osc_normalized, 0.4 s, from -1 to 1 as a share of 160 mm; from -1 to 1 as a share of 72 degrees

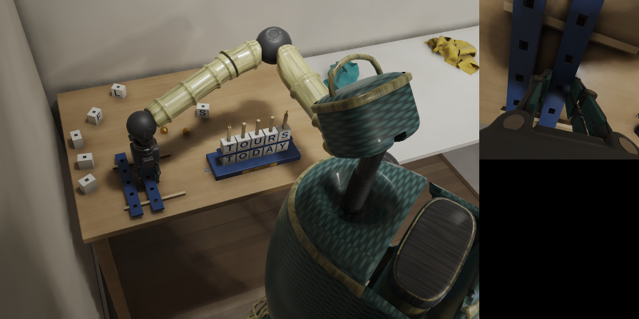R 688 11 28, 0 1 -100, -53 -85 -1, 35. Base. Camera -58 623 1178, 36 -56 -75, -80 -60 6

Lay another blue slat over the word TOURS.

[0.002, -0.001, 0.103, 0.000, 0.000, 0.000, 0.56, 0.000, 0.000, 0.000]
